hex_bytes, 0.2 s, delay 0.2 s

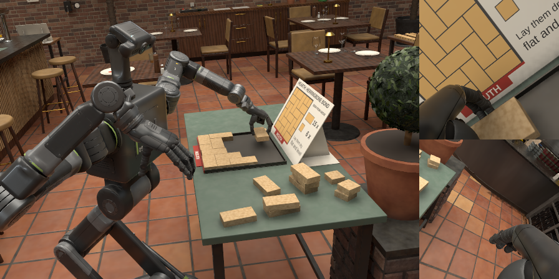R -134 433 807, 0 100 0, 100 0 -7, 96, tips 15 -12 123, 21 106 124, 4 106 125, -13 107 122, -28 104 102. L 192 721 1677, 0 100 0, -99 0 -11, 51, tips 15 -14 124, 24 -79 125, 7 -80 125, -11 -43 56, -22 -42 50. Base. Camera 783, -3 41 91, 100 7 0

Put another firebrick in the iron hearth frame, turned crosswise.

8008008008008008000008008008008008008008008008008008008008008008007EA801899800800800A03800800800800800800800800800800800800800800800800800800
